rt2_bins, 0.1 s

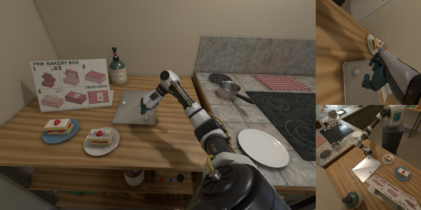R 508 -428 935, 41 5 -91, -4 100 3, 17, tips 17 25 106, 17 70 108, 6 43 74, -10 40 66, -22 39 59. Base. Head -45 37. Camera 75 -67 1446, 54 -55 -64, -70 -71 3

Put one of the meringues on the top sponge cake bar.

0 130 129 118 128 128 128 191 128 128 128 128 128 128 128 128 128 128 128 128 128 128 128 128 128 128 128 128
